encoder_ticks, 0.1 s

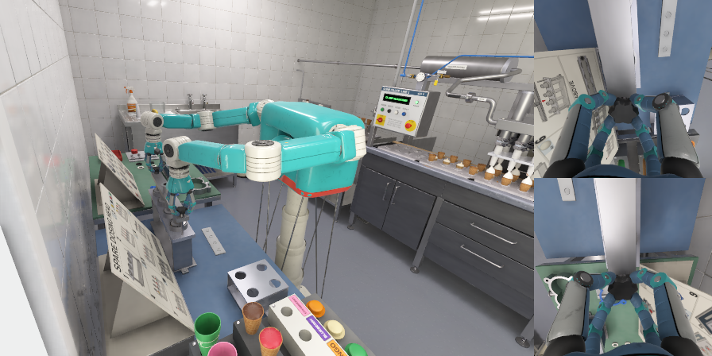R joints 61 48 -45 73 71 -98 74, 555 -328 268, 0 0 -100, 72 -70 0, 30, tips 0 -22 122, 22 0 123, 0 21 123, -22 0 123. L joints 84 25 -77 69 -92 85 -78, 525 65 266, 0 0 -100, -74 -67 -1, 29, tips 0 22 123, 22 0 122, 0 -21 123, -22 0 123. Torso joints 554. Base. Camera 666 869 736, -46 -80 -39, -88 46 8
2738,2591,1536,2876,2861,929,2894,30,0,-22,122,22,0,123,0,21,123,-22,0,123,3007,2330,1176,2829,1003,3011,1163,29,0,22,123,22,0,122,0,-21,123,-22,0,123,554,0,0,2048

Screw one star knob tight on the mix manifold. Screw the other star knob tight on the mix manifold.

2730,2585,1556,2878,2847,916,3068,14,0,-9,116,-1,0,111,0,-1,112,-2,0,113,3009,2334,1174,2837,1006,3011,992,14,0,8,116,3,1,113,1,0,112,-3,0,114,554,0,0,2048
